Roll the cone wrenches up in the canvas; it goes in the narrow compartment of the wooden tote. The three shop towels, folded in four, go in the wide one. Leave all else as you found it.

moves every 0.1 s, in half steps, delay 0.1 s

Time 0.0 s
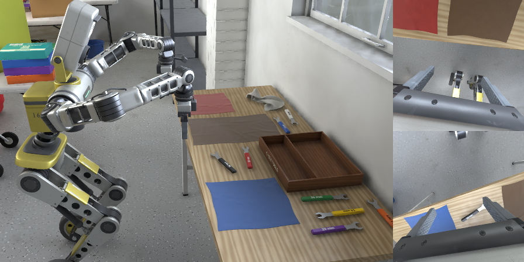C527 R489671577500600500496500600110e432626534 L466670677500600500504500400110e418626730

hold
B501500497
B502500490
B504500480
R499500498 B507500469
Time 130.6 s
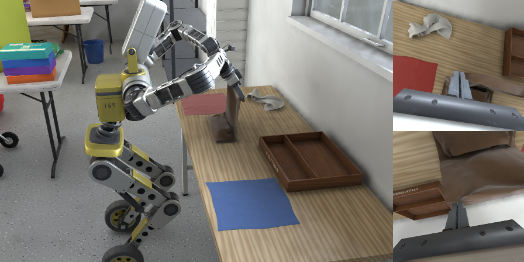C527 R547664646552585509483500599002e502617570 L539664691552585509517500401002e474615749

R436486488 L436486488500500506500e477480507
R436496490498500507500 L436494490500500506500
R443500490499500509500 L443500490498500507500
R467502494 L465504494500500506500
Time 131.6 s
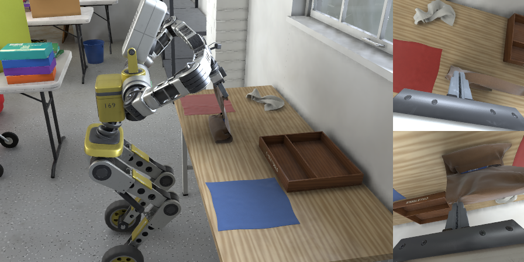C527 R532662643547588508483500599002e499614567 L524663689547588508517500401002e470612750

L502498499
hold
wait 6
R474504496499500504500 L474504496497500505500
R447510491499500511500 L447510491497500509500
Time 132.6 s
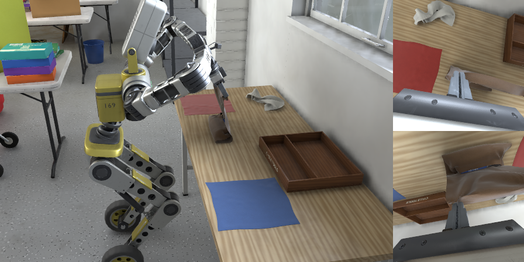C527 R532663643547588508483500599002e499614567 L524663689546588508517500401002e470612751

R436512488498500513500e489490491 L436512488497500511500
R438514490498500513500 L438514488498500513500
R443520490498500513500 L441520491498500515500
R447524491498500513500 L445524492498500515500e496498501
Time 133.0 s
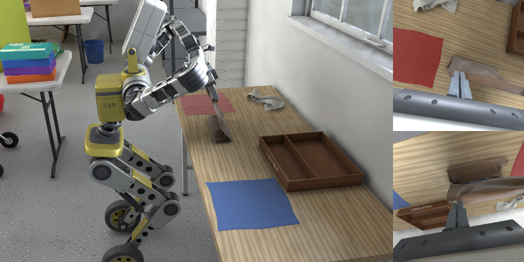C527 R518665641539592507483500599002e497613565 L511666686539592506516500401002e468611752

R449530491496500516500 L451532492498500515500
R451536492496500516500 L453536491498500515500
R456542493496500516500 L455540491496500516500
R458542494497500518500 L458542492496500516500
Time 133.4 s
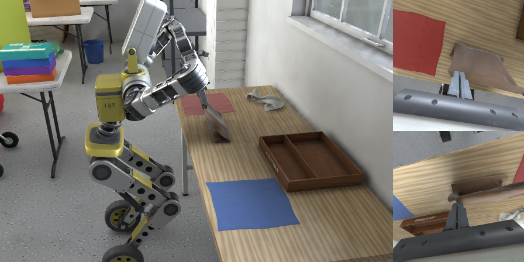C527 R508672639529596505483500599002e498615565 L500673685529596505517500401002e469613752

R460542493497500518500 L460542493497500518500
R464544492498500515500e508512504 L463544495497500518500
R467544494498500515500 L467544495496500516500
R472546496498500515500 L471546494498500513500
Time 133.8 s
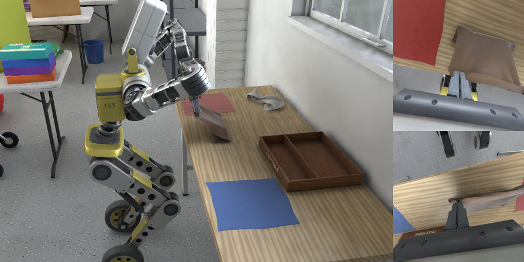C527 R500682638517598503483500599002e500618565 L492682683517599503517500401002e472616752

R476546497498500513500 L475546495498500513500e515516495
R478546496498500513500 L478546496498500513500e515516495
R480546496498500513500 L480546498498500513500
R484546496497500511500 L484546496497500511500
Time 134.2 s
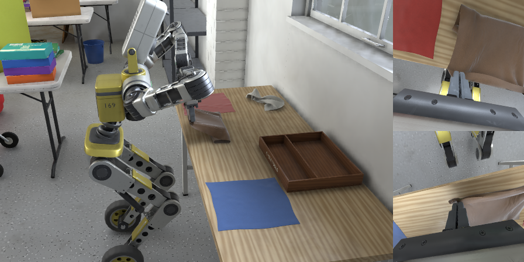C527 R495692637507600501483500599002e504623567 L487692682507600501517500401002e476620751

R487546498499500509500 L487544498499500509500
R491542499500500506500 L489542499498500507500
R496540499499500504500 L496540499499500504500
R500538500e509514510 L500538500
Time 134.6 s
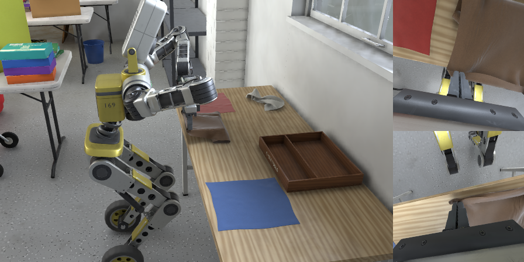C527 R492701636501600500483500599002e507628568 L485701682501600500517500401002e480626751

R504534501 L504536501
R506532500 L507532502
R509530501 L509528501
R511526503 L511526501
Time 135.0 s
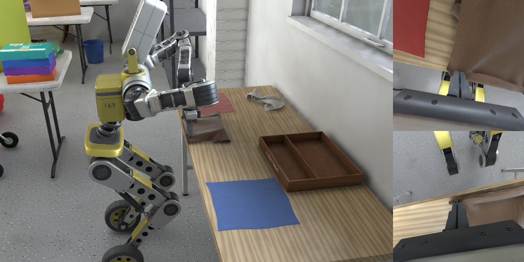C527 R493709637500600500483500599002e509632570 L486709682500600500517500401002e482630750

R513524502 L513526502
R513522502 L511522503
R507514502 L507514502
hold
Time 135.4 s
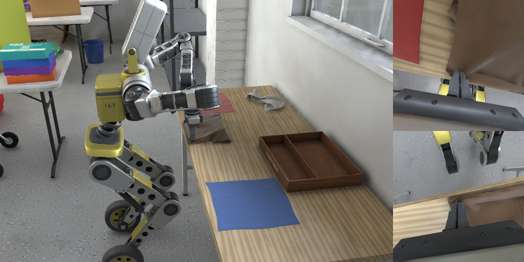C527 R496714637500600500483500599002e510634571 L488714682500600500517500401002e483633750

R500500500
hold
R499500498500500500513 L500500500500500500513
R501498496 L499498503
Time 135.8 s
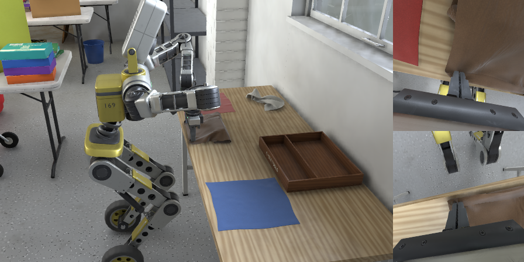C527 R496714637500600500483500599002e510634571 L488714683500600500517500401002e483633750

R500498492500500500517 L498498507500500500523e494492506
R497498490 L497496509
R497498490 L494496508
hold
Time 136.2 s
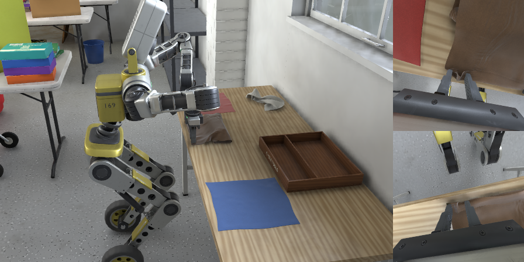C527 R495714635500600500483500599030e509634569 L488714684501600500517500401031e482632751

R499496498500500500503 L498498501500500500503
R495486497 L496488501
R492474496500500500504 L490474503500500500503
R492470496500504500500 L489468505
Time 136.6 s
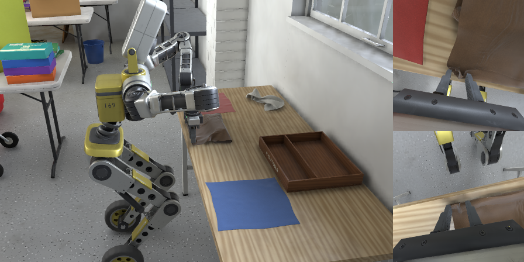C527 R495712635500600500483500599037e508633567 L487712684500600500517500401037e480630752

R496470499501508502507 L491470513
R506472506500518500500e494478502 L498474528
R517474514500526500507 L504474541501500502504
R524476518500532500500 L507476550
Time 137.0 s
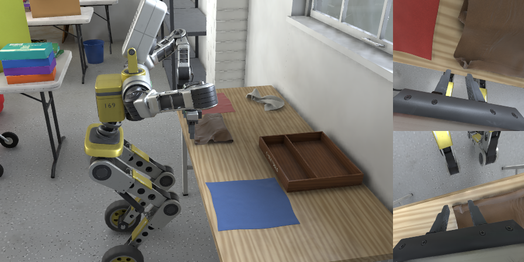C527 R495705635500600500493500600051e507629567 L485705689501600500517500401041e474628758

R527478519500534500508 L510476551
R525476520500534500500 L510478551500500500500
R524476518500534500506 L510478551500500500504
R524478518500534500500 L510478551
